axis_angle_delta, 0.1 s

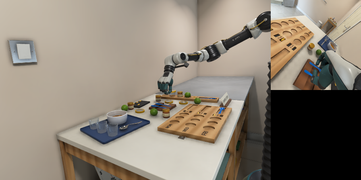R 445 -585 87, 0 0 -100, 99 17 0, 7, tips 17 31 106, 18 63 107, 7 43 74, -10 40 66, -22 39 59. Base. Camera 1278 -24 316, -69 -70 -18, -70 71 -7

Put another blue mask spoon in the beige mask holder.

position: 0.0 -0.1 0.0; gripper: 0.8; thumb: 0.0 0.0 0.0; middle: 0.0 0.0 0.0; ring: 0.0 0.0 -0.1; little: 0.0 0.0 0.0
base: 2.5 0.2 -2.1
